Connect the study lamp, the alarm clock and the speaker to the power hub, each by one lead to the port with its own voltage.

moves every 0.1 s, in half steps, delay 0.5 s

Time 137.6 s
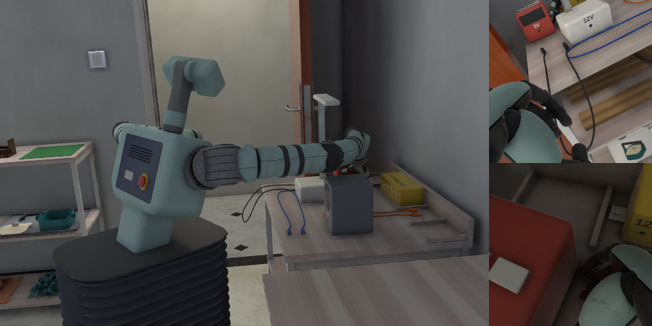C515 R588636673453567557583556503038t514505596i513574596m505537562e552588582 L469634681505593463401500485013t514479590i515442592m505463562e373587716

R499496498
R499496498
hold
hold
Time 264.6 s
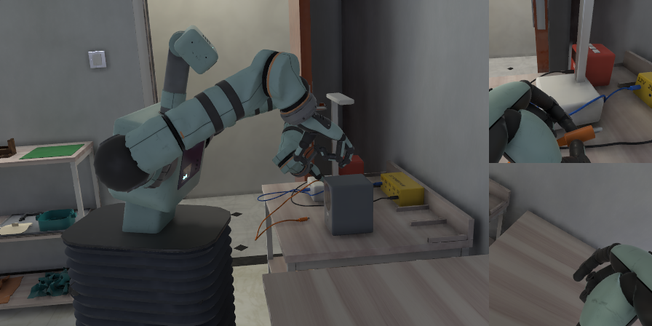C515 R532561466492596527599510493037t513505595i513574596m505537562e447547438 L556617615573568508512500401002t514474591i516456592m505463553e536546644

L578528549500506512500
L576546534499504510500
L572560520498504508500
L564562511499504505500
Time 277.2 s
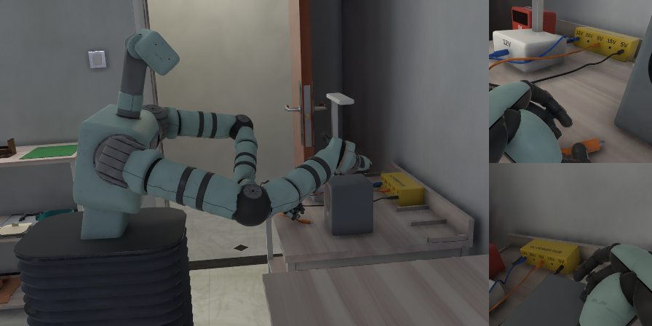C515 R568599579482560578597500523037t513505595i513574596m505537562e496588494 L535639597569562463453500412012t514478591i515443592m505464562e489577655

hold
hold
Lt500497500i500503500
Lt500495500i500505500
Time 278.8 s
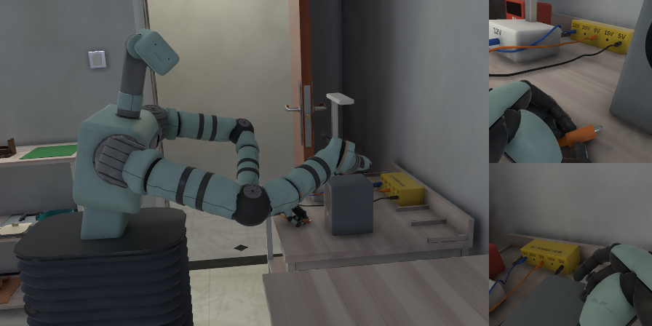C515 R568599579482560578597500523037t513505595i513574596m505537562e496588494 L538644596569562463453500412005t514477591i515454592m505464561e490580652

hold
L498498501t501489495i500509495m500500497
Lt501491496i500508496
Lm500500498
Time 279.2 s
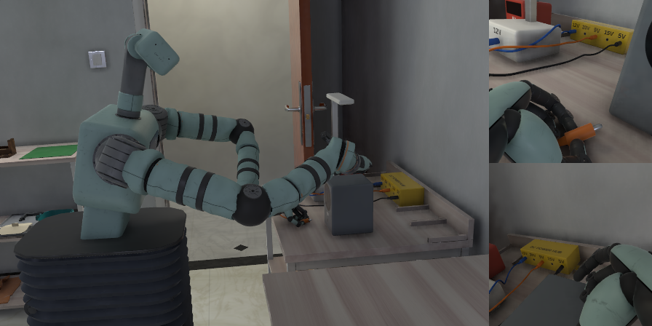C515 R568599579482560578597500523037t513505595i513574596m505537562e496588494 L538644595569562463453500412002t515474590i517455591m505463559e490580652

L497490499t501489495i500510494m500500498
L497482499t501491497i500508496m500500498
L498474501t501494498i499505497m500500498
L498466501500498500500m500499498
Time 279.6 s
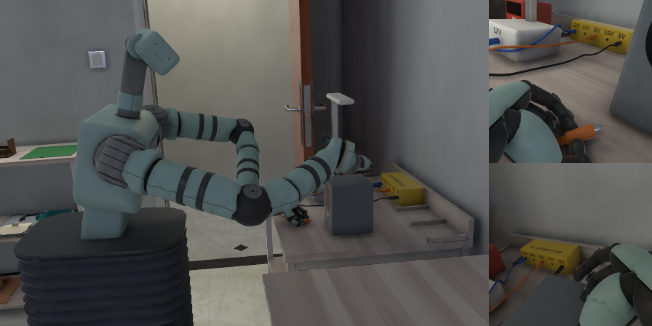C515 R568599579482560578597500523037t513505595i513574596m505537562e496588494 L538644596569562463453500412002t514474590i517455591m505463556e490580652

L498458497502490503500i498506497
L499454491505482509500
L499458479508474514500
L499468470509470515500t501492497i502508496
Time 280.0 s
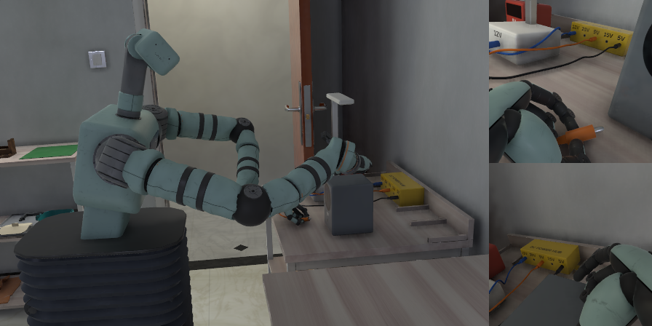C515 R568599579482560578597500523037t513505595i513574596m505537562e496588494 L537642595569562463452500412002t514474590i519455592m505463554e490579652

L497478464509468515500t501491497i502509495
L497490460507468517500t501490496i501510494
L497502460506470518500t501491497i499508495
L500512465506468518500t502493497
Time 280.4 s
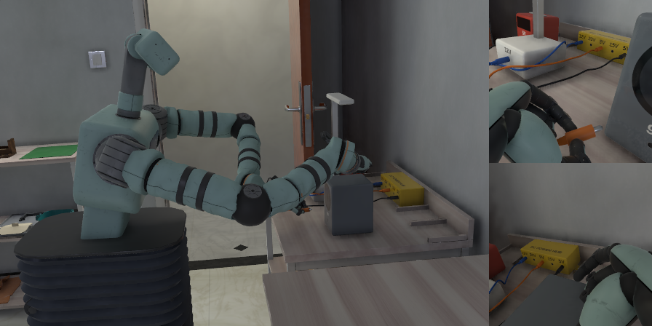C515 R568599579482560578597500523037t513505595i513574596m505537562e496588494 L538633595570566471461500408003t514474591i515454593m505462553e491575651

L508520474503468517500t503492497i499508495
L515522482501470518500t503490495i502509494
L520522491501476513500t503489495i502510494
L522520498501484509500t503488494i500511492
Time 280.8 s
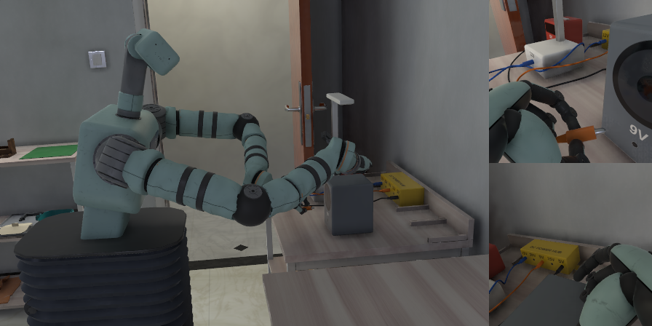C515 R568599579482560578597500523037t513505595i513574596m505537562e496588494 L538631588566574489481503402002t514473591i519455593m505462553e494573636

L513510502
hold
Lt501489495i502510494
Lt500493497i501507496
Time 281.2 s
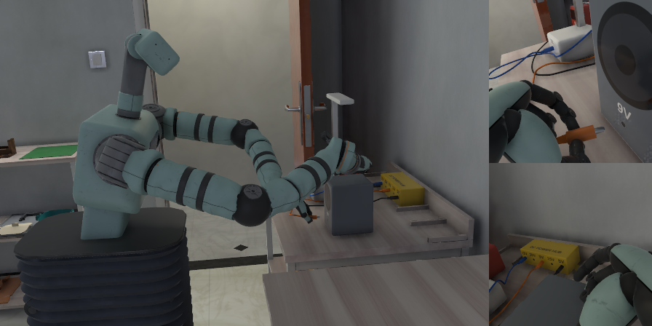C515 R568599579482560578597500523037t513505595i513574596m505537562e496588494 L540636582556583507505505400002t514473591i518455593m505462552e493575620

Lt500494498i501506497
Lt501494498
L498496504
hold
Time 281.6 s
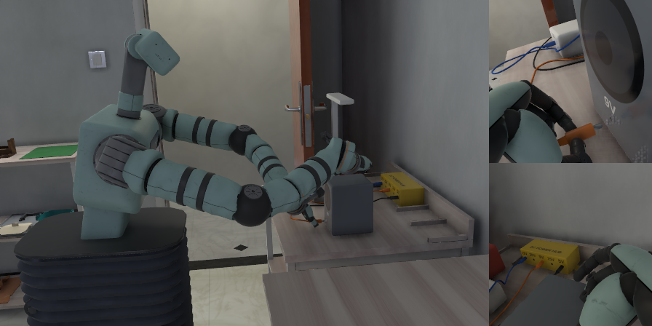C515 R568599579482560578597500523037t513505595i513574596m505537562e496588494 L543639582551585511512506401002t515473590i516455592m505462552e492579615

hold
hold
R497516502500498500500 L501496502500496496500
R498534504500496500500 L505494501500494493500
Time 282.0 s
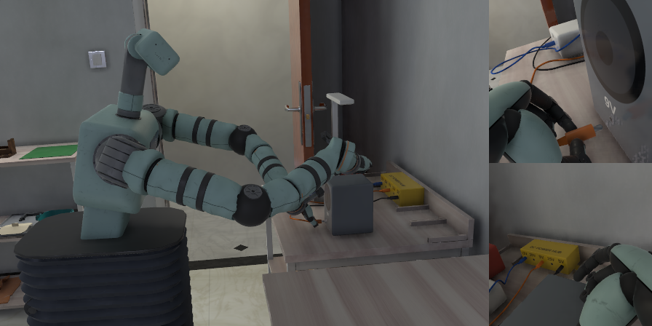C515 R568599579482560578597500523037t513505595i513574596m505537562e496588494 L543639582552585511512505401003t515474591i515455593m505462552e492579615

R498534504 L507494500
R497524502 L505496501501500497500
R496512500 L502496503
L502496503
L504498502
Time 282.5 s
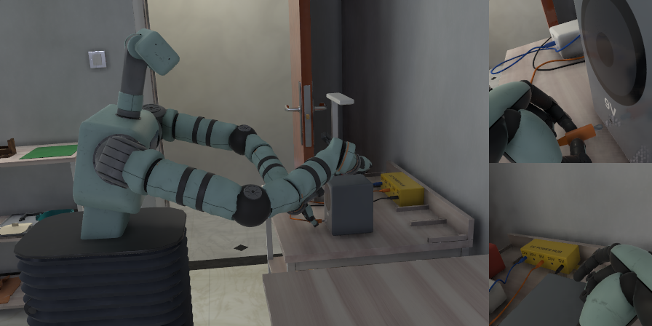C515 R568601579481560578597500523037t513505595i513574596m505537562e496589494 L543639582553584511513505401003t515474591i515455593m505462552e492579615

Rt498498500i498499500 L505498501
Rt497498500i497498500 L504498502
Ri497498501
Rt496498501 Lt501492497i502507496
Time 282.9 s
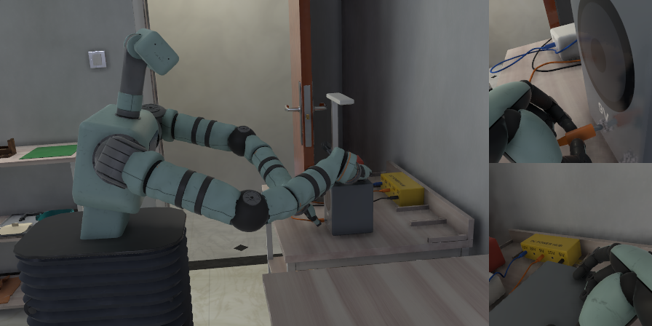C515 R567605579481560578597499525037t514506595i514575596m505537562e495592495 L545638582555583513514505401003t515474591i515455593m505462552e492580613

Ri496498501 Lt501491497i502508495
Rt496498501 Lt502489495i502511493
L504496502500494500500t502486493i501514490
Rt496498500 L507496500500490500500t502484492i501515489
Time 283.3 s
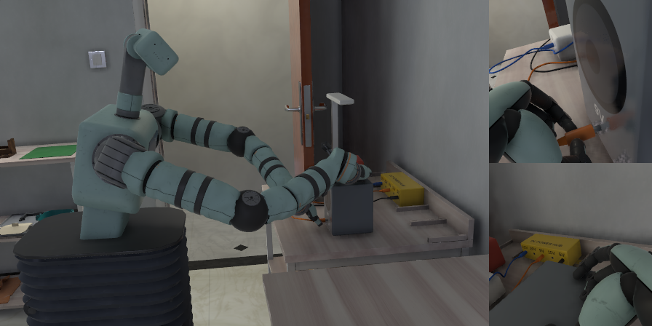C515 R568605579481560578597499525037t515506595i514574595m505537562e495592495 L546638582554583513514505401003t515474591i515455593m505462552e491580613

Rt496497500 L509496499500490500500
L508496502500492500500t504485492
Rt496497500i497497500 L509498504
L511498503
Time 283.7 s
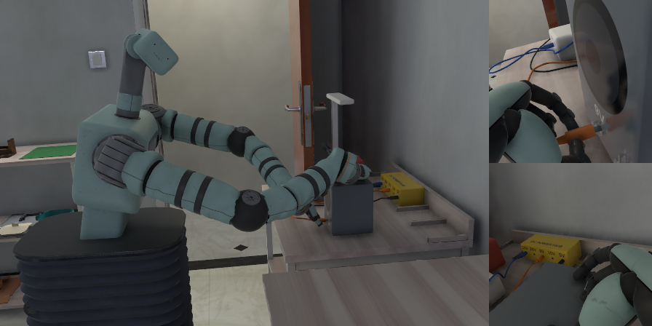C515 R568605579481560578597499525037t514506595i514574596m505537562e495592495 L546638582555583513514505401002t514473591i518454593m505462552e491580613

Rt496496500 L509498504
hold
L499496503500506500500
L496496505500510500500
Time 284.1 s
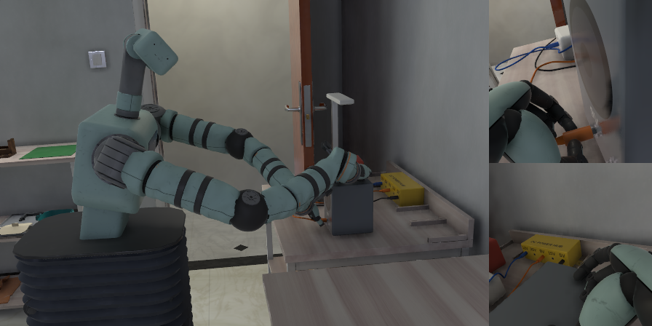C515 R567605579481560578597499525037t513506595i513574596m505537562e495592495 L547638582554583516521506402002t512473590i516455592m505462552e490581609

Rt495496500 L496496505500508500500
L497496502
Lt504486493i502512493
Lt503490496i501509496
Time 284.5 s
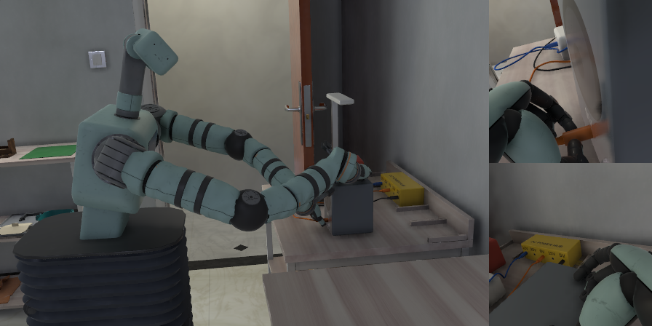C515 R568605579481560578597499525037t513506595i513574596m505537562e495592495 L548638582554583516521505402002t513473590i516455592m505462552e490581608

Lt502494498i500505498
R496506500 Lt501498499i500502499
R497500502 Lt499500500i498500499
R497492502 Lt500501500i500499499
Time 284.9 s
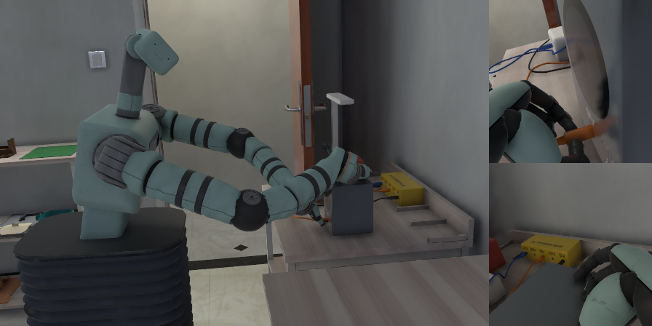C515 R568605579481560578597499525037t513505595i513573596m505537562e495592495 L548638583554583514516506401002t514473590i516455592m505462552e491581611

R496482500t497497500 L497494502t500502500i500499499
R496460500i499500500 L489484502t500503499i500498499
R496438498t502501500i500501500 L481472500t500506500i499493499m500500501
R492428479t503503500i501502500 L472458500t500508500i498488500m500501505
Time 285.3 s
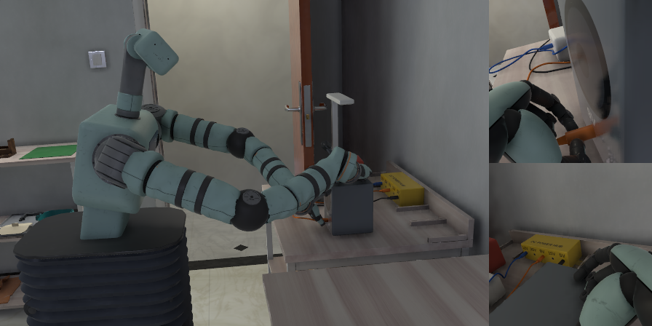C515 R568605579481560578597499525037t512505595i512574596m505537562e495592495 L548638583554583514516506401003t514474591i516454593m505462552e491581611

R490422459t503503500 L463448501t501501500i499494500
R491426442 L453438502t500503500i499493500m500500505e509430520
R492432432 L443432510m500500505e507408519
R494438427t501500500 L435432520t499506500i499492500m500500505
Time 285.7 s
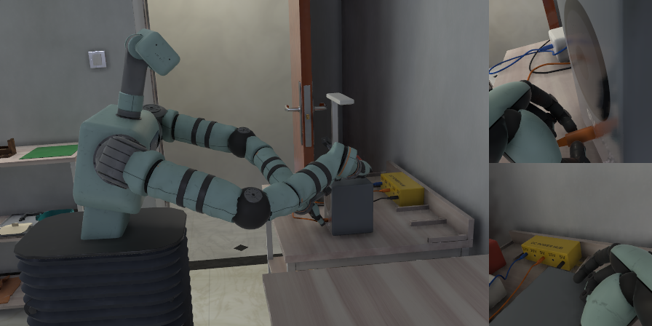C515 R568601579481560578597500525039t509502595i512572596m505537562e496589495 L548637583554583514516506401006t514476591i516452592m505462552e491580612

R495446429 L432436522t500502500i499497500
R495458440 L441446521t500505500i499493500
R494470455 L453458519t499504500
R497482476 L474478511t499504500
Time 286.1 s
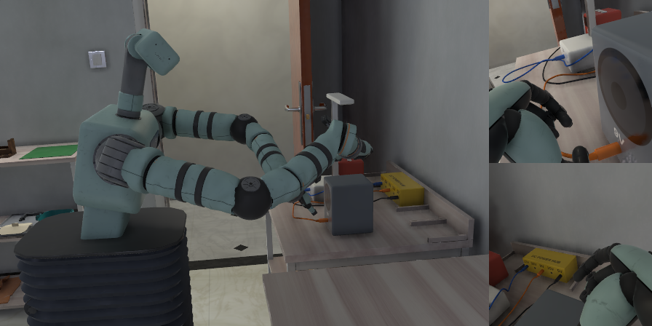C515 R567586571481560577597500524037t512505595i513574596m505537562e496582488 L540627583555582513516505401015t514481591i515443592m505463557e494568616

L491492505
R498498501 Lt500501500
hold
hold
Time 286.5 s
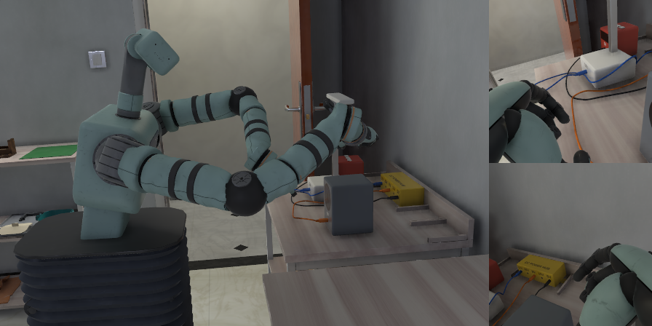C515 R566574556481560577597500524037t513505595i513574596m505537562e493576479 L527613587555582513515505401023t514485591i514437592m505463562e493548621

hold
hold
hold
hold
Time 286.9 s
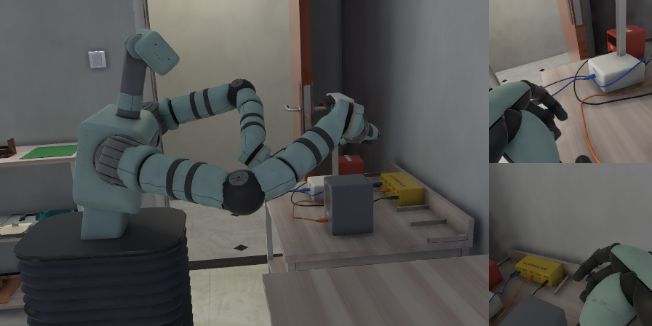C515 R566572552480560577597500525037t513505595i513574596m505537562e493575477 L524611588554583513516505401028t513489591i513433592m505463562e492544622

hold
hold
hold
hold
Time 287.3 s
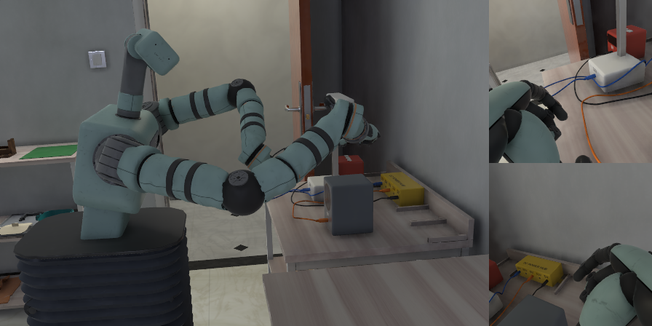C515 R566572552481560577597500525037t513505595i513574596m505537562e493575477 L524611588554583514516506401029t513489591i513433592m505463562e492544622

hold
hold
hold
hold
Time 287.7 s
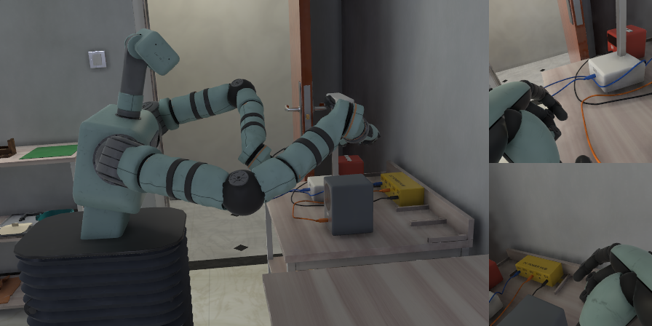C515 R566572552480560577597500525037t513505595i513574596m505537562e493575477 L524611588554583514516506401029t513489591i513433592m505463562e492544622

done
